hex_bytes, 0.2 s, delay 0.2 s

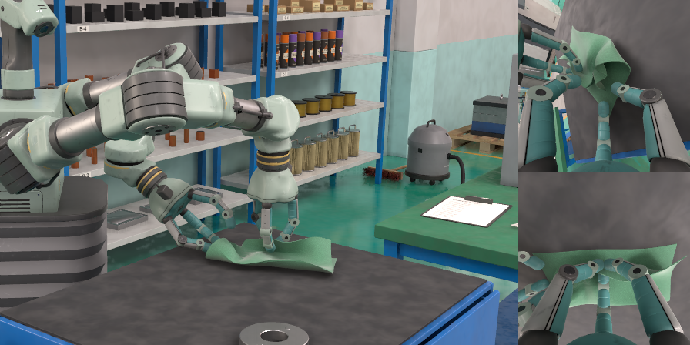R 41 503 1548, 3 100 10, 68 5 -73, 2, tips 0 -8 147, 7 4 146, -10 5 147. L -68 505 1559, 76 58 -29, -58 41 -70, 43, tips 0 21 147, 39 -23 147, -20 -11 147. Camera 1637, 1 23 97, 100 -3 0

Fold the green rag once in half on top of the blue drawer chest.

800800800800800800FFF8008008008008008008008008008197E8828800800800B34800800800800800800800800800
